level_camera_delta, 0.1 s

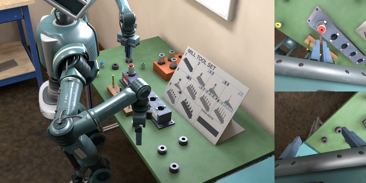R 10 985 1016, 0 100 0, 8 0 100, 110. L -45 991 1586, 0 100 0, 82 0 -58, 5. Base. Camera 2014, 0 61 79, 100 0 0

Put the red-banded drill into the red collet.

R500500500 L511502515501500500495
